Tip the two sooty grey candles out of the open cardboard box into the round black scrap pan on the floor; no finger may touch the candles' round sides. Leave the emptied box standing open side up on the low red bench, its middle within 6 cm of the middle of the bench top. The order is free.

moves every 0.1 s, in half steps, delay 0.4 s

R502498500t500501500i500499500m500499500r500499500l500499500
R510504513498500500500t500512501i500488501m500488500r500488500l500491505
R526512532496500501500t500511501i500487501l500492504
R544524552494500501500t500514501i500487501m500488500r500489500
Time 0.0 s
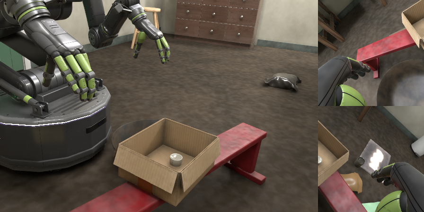C523 R457552387500600500591500460096t515488623i521606624m504606625r487607622l472604602e361520403 L496562506501600499408501540096t515512623i521394624m504394625r487393622l472396602e438558568

R556530568492502501500t500506500i500495500m500495500l501496502
R563534575490502501500t500505500i500496500m500495500r500495500l500496501
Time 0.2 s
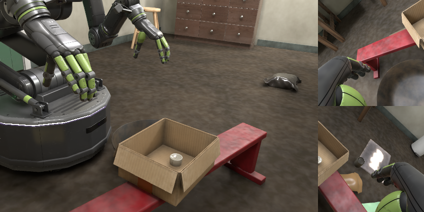C523 R457552388500600500591499459096t515489623i521604625m504606625r487606622l472603603e361520403 L496562506501600499408501540096t515512623i521394624m504394625r487393622l472396602e438558568

R565536575488502500500t500504500i500499500m500499500r500496500
R562538577488500500500t500514500i500494500m500496500l500498501
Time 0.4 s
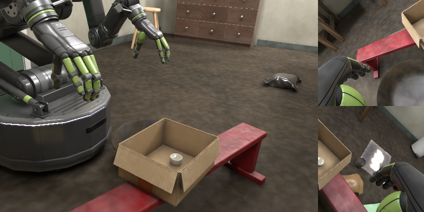C523 R462555394500600497591499460079t515500624i521592626m504594625r487595622l472595607e366525405 L496562506501600499408501540096t515512623i521394624m504394625r487393622l472396602e438558568

R562540577488500500500t500505500i500498500m500499500
R561544575486502502500t500497500i500501500m500498500l501498501
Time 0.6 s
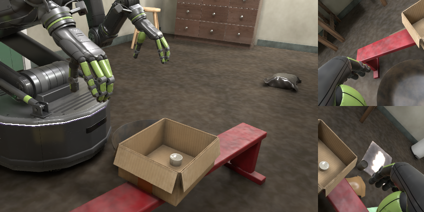C523 R467558400500600495591498459073t515503624i521590626m504592625r488593622l473593608e370528407 L496562506501600499408501540096t515512623i521394624m504394625r487393622l472396602e438558568

R559548572484502502500i500503500l500499500
R557554570482502502500
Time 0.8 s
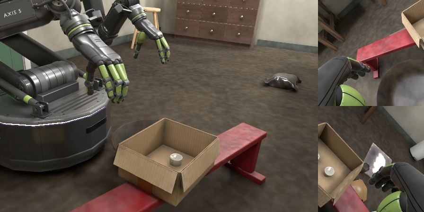C523 R475562408499600490591497458069t515505624i521589626m504591625r488590622l472591608e378533411 L496562506501600499408501540096t515512623i521394624m504394625r487393622l472396602e438558568

R554560568478502501500
R541558554478502501500l499503499
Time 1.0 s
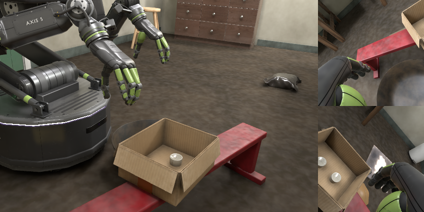C523 R483568418498599484591495458063t515510624i521587626m504589625r488590622l473591609e389540419 L496562506501600500408501540096t515512623i521394624m504394625r487393622l472396602e438558568

R524548531480502501500
R510532513486500500500
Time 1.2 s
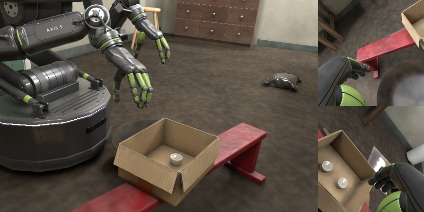C523 R489574425497597477590493458068t515505625i521589626m504589625r488589622l473588610e396544426 L496562506501600499408501540096t515512623i521394624m504394625r487393622l472396602e438558568

hold
R500502502500500500500
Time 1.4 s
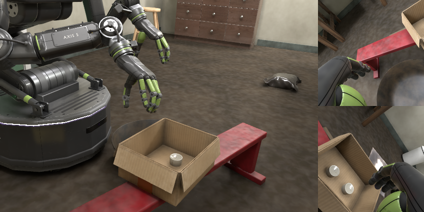C523 R494579430496596471590491458069t515505625i521589626m504589625r488589622l473587610e399545430 L496562506501600499408501540096t515512623i521394624m504394625r487393622l472396602e438558568

hold
Rt500501500m500499500r500499500l500502500
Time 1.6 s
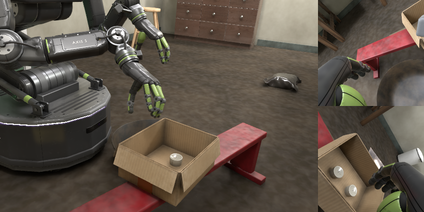C523 R496584432495593464590488458069t515505625i521589626m504589625r488589622l473588610e403547435 L496562506501600499408501540096t515512623i521394624m504394625r487393622l472396602e438558568

R501514494t500504500i500496500m500495500r500495500l500498500
R504540488
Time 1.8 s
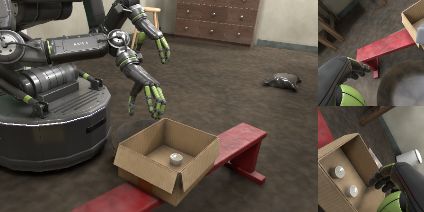C523 R496585433495593463590488458069t515505625i521589626m504589625r488589622l473588609e403547436 L496562506501600499408501540096t515512623i521394624m504394625r487393622l472396602e438558568

R503562492t500504500i500496500m500495500r500495500l500496500
R500574498t500504500i500496500m500495500r500495500l500496500e499506510
R498566500t500504500i500496500
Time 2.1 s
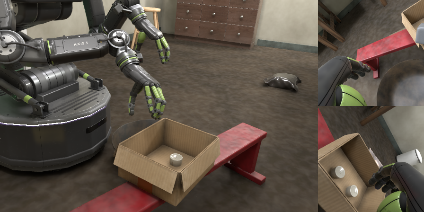C523 R496585433496593463590488458068t515505625i521589626m504588625r488589622l473589609e403547436 L496562506501600499408501540096t515512623i521394624m504394625r487393622l472396602e438558568

R500546500t500500499i500501500m500499500
R500526502t500509499i500496499m500497499
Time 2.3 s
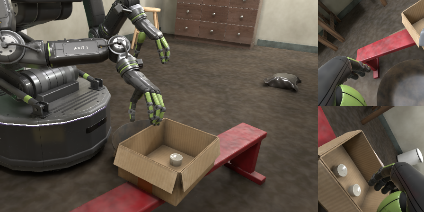C523 R496591431495593463590488458062t515508625i521585626m504584625r488585622l473586610e403547436 L496562506501600499408501540096t515512623i521394624m504394625r487393622l472396602e438558568

Rt500501500i500499500m500499500
R500500500t500509500i500494500m500497500
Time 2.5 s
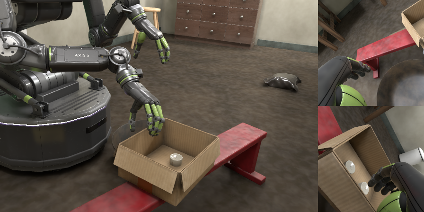C523 R496600431495593463590488458057t515510625i521583626m504582625r488582622l473583609e403548438 L496562506501600499408501540096t515512623i521394624m504394625r487393622l472396602e438558568

Rt500498500i500500501m500501500
Rt500498500
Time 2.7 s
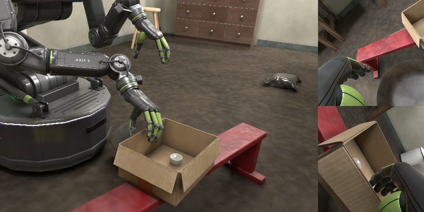C523 R496604431495593463590488458056t515511624i521583626m504581625r488581622l473583610e403549439 L496562506501600499408501540096t515512623i521394624m504394625r487393622l472396602e438558568

Ri500502500m500502500
hold
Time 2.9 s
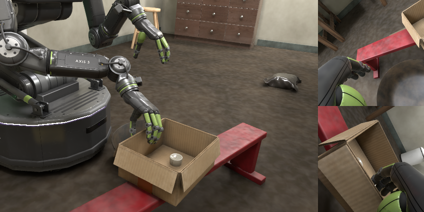C523 R496605431495593463590488458050t515515624i521580625m504579625r488581622l473583610e403549439 L496562506501600499408501540096t515512623i521394624m504394625r487393622l472396602e438558568

hold
R500496498
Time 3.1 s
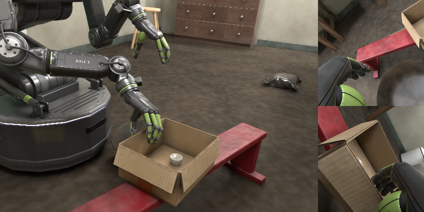C523 R496605431495593463590488458048t515516624i521579626m504579625r488581622l473583610e403549439 L496562506501600499408501540096t515512623i521394624m504394625r487393622l472396602e438558568

hold
R500498500
hold
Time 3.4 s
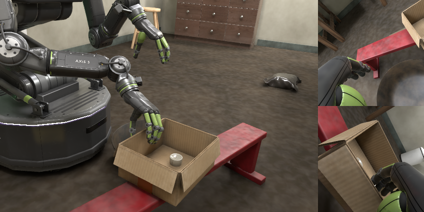C523 R496604431495593463590488458052t515514624i521580626m504580625r488581622l473583610e403549439 L496562506501600499408501540096t515512623i521394624m504394625r487393622l472396602e438558568

Rt500505500i500495500m500495500r500495500l500496500
hold
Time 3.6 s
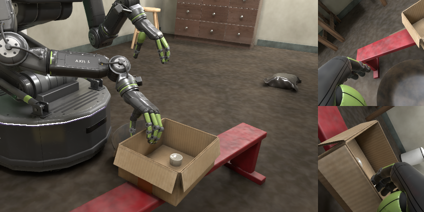C523 R496604431496593463590488458052t515513624i521580626m504580625r488581622l473583610e403549439 L496562506501600499408501540096t515512623i521394624m504394625r487393622l472396602e438558568

Rt500505500i500495500m500495500r500495500
Rt500504500i500494500m500495500r500495500l500497500
Rt500504500i500494500m500495500r500495500l500497500
Ri500494500m500495500r500495500l500497500
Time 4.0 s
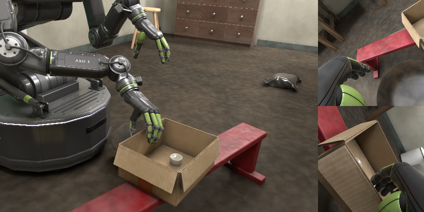C523 R496604431495593463590488458051t515514624i521580626m504580625r488580622l473582610e403549439 L496562506501600499408501540096t515512623i521394624m504394625r487393622l472396602e438558568

Rt500504500i500494500m500495500r500495500l500496500
Rt500504500i500494500m500495500r500495500
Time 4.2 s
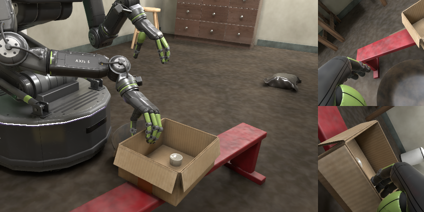C523 R496604431495593463590488458043t515518624i521576626m504576625r488576622l473579610e403549439 L496562506501600499408501540096t515512623i521394624m504394625r487393622l472396602e438558568

Rt500499500i500494500m500495500r500495500l500496500
Ri500494500m500495500r500495500l500496500
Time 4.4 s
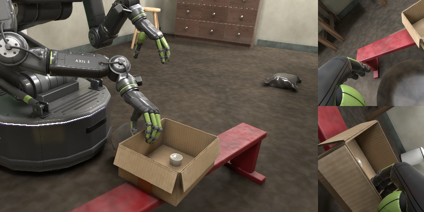C523 R496604431495593463590488458037t515520624i521572626m504572625r488573622l473577610e403549439 L496562506501600499408501540096t515512623i521394624m504394625r487393622l472396602e438558568

Ri500494500m500495500r500495500l500496500
Ri500493500m500495500r500494500l500495500
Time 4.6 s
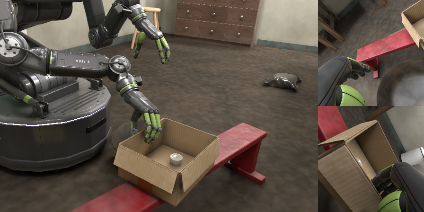C523 R496604431495593463590488458033t515521624i521569626m504570625r488570622l473575610e403549439 L496562506501600499408501540096t515512623i521394624m504394625r487393622l472396602e438558568

Ri500493499m500495500r500494500l500495500
Ri500493499m500495500r500494500l500494500
